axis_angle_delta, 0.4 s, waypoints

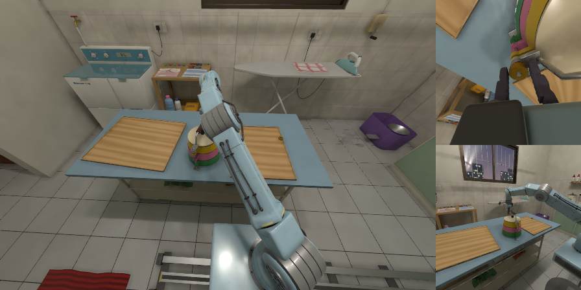R 681 252 183, 0 0 -100, -87 50 0, 32. Base. Camera 19 188 675, 67 3 -74, 4 -100 0

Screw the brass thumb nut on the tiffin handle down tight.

position: 0.2 1.3 0.0; rotation: 0.00 0.00 1.00 48.3
base: 0.0 0.0 0.0
